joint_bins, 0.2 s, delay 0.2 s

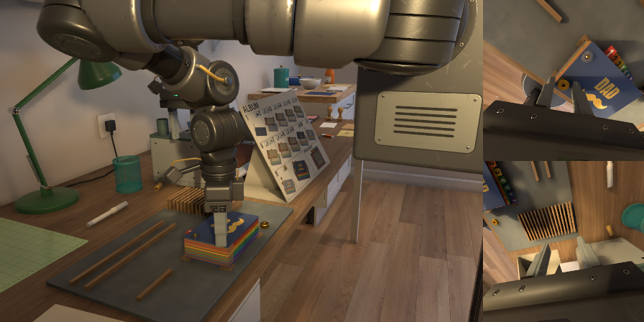R joints 110 -3 -130 66 -59 35 68, 623 -72 201, 0 0 -100, 100 7 0, 50. L joints 96 17 -121 126 -63 -12 -135, 379 146 72, 0 0 -100, 50 -87 0, 31. Torso joints 711. Base. Camera 9 701 422, 48 -83 -29, -87 -49 -2

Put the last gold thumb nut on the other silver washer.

128 127 127 127 128 129 127 116 129 122 133 126 125 133 170 78 128 128 128 128
